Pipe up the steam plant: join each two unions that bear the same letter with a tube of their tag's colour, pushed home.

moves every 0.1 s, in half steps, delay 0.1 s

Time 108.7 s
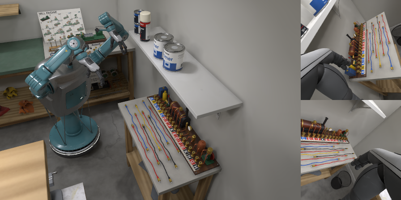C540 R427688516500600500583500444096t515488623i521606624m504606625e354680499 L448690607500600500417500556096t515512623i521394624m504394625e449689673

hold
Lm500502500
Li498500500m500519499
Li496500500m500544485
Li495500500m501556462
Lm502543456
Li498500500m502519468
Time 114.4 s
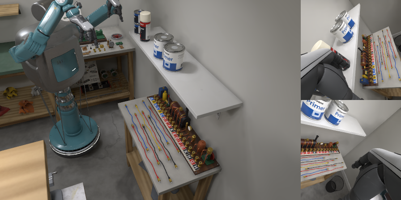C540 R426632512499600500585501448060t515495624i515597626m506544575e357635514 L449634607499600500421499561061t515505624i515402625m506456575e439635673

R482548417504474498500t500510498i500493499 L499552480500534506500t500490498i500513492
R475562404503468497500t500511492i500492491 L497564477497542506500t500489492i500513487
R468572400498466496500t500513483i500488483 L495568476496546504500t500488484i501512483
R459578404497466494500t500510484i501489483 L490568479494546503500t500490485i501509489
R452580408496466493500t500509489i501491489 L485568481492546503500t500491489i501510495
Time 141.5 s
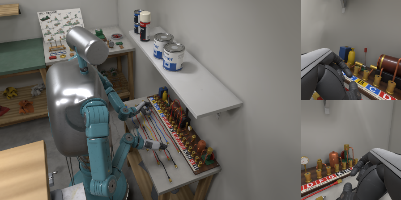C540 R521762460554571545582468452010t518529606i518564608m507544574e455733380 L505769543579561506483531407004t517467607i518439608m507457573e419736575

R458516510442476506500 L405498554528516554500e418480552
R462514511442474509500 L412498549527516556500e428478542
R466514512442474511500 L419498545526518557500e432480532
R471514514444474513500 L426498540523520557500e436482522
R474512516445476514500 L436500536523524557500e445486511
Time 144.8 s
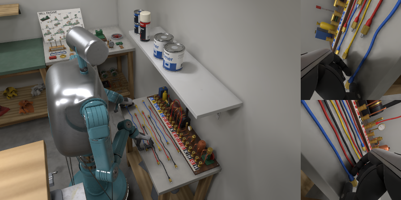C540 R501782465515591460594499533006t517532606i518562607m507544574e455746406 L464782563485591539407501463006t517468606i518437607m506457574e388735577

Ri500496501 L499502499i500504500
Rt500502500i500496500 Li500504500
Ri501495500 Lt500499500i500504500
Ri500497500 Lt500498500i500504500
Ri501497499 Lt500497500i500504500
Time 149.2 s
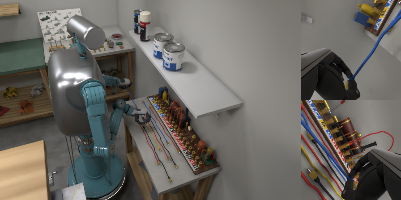C540 R500765504537588470591472532000t518535606i519556608m507544565e445746440 L462765600507587549411528464000t518464606i518443608m506456565e379734613

hold
hold
R500498500497510497500i500496498 L500498500498494496500i501504498
R501498501494520492500t500503499 L500494500497488489500m500500499
R500496503493530485500t500504499 L500490503494480480500
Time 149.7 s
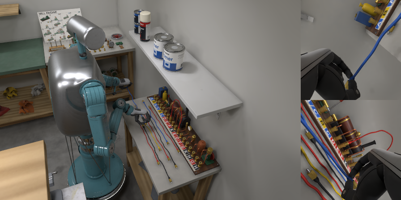C540 R500765504537586465592471526000t518535606i519556608m507544565e444747444 L462764600509587548414531460000t518464606i519443608m506456565e379735612

R500494503494536478500m500501499 L504488504491474472500
R501494499501540467500 L509488505486470465500
R503494494510538457500t500504498i501495497 L513488504482468458500
R503496494521528454500t500505498m500500499 L518486504479472455500
R506496494531518452500t500506497i501494496e498500493 L524488501478476454500
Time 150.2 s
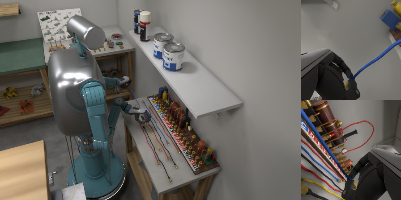C540 R501763503549575456582443494000t517536606i519556608m507545564e441748454 L466761601526588540441547435000t518464606i519444608m507456564e377738605

R510496493538510454500t500505498e504498482 L531492496476478455500
R513498493543504458500t500503499i501496498e504498476 L534494493476482458500
R513498495547498462500e498496473 L538494489475484460500
R514496500550496465500e482498478 L541494486473486461500
R518494504553494467500e485498483 L545496485473488461500
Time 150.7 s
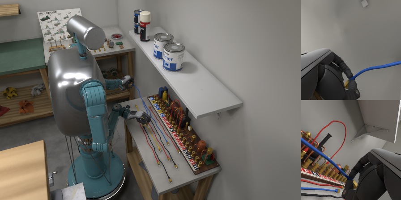C540 R506761503575564483555425464000t517536606i519556608m507545563e440748449 L476759598553580527472547416000t517464606i519444608m507456564e379742597

R520494508554492472500t501504498i501495497 L548498482473488461500
R524492512557490477500 L553498479472488463500
R527492518559490481500 L557500477469490463500
R532488525560492486500t500503499 L564502476469488463500
R533486532561496491500 L569504474471488464500
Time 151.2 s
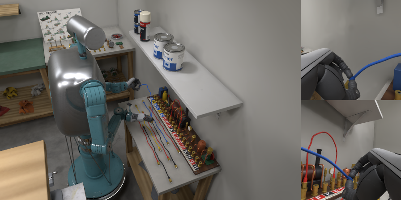C540 R513758508587547518545443432000t517536606i519556608m507545563e441747447 L492758592576563515495528404000t517464606i519444608m507456564e387747587

R535482536561500500500e526502528 L576506472471486464500e566508468
R535480541560502507500e528502537 L579510475471482464500i500505497m500499499e579502475
R534480543556508514500e516502551 L580514479475480468500e581498464
R529482539547512520500 L576518487482478475500t500496499i501505497e579494454
R518486525533514520500 L561518494490480482500t500495498i501506496m500500499
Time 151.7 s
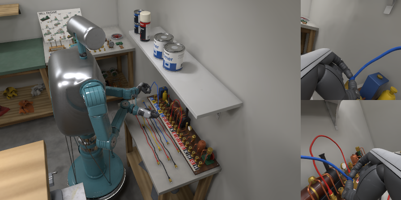C540 R522753519585538535543488410000t517536606i519556608m507545563e446748458 L513760586590541517517504401000t517464606i519444608m507455564e407747577

R509492514520514516500 L542514502495484487500t501494498i502507496
R502496507509508511500 L521508504500490494500i501506496
Lt501497499i501504497
Lt500497499
hold
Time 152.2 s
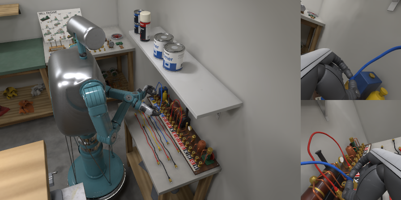C540 R523752521584542534537500407000t517536606i519556608m507545563e445748464 L519762587590536524525501403000t518464606i519444607m507455563e414745573

Lm500500501
hold
hold
L499506499500500492500
L497512497502500480500
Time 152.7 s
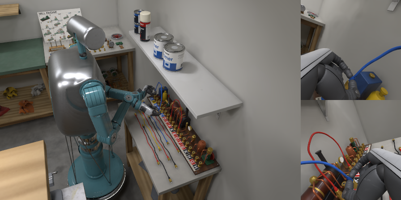C540 R523752521584542534538500407000t517536606i519556608m507545563e445748464 L519763587591535523525501403000t517464606i519444607m507455564e414746573

L499514499504500482500
L500512500
L500508500
L500506500
L499514499500500500500
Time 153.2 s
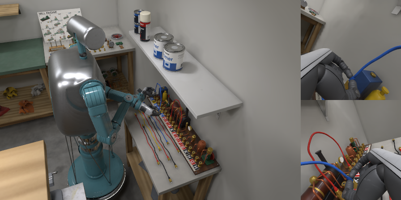C540 R523752521584542534538499407000t517536606i519556608m507545563e445748464 L519765587593526524525500403000t518464606i519444607m507455564e414746573

L499522499
L497530497t500496498i501506497m500500499
L496536496t499495498
L496536496t500493496
R503502500 Lt500492496i501508497
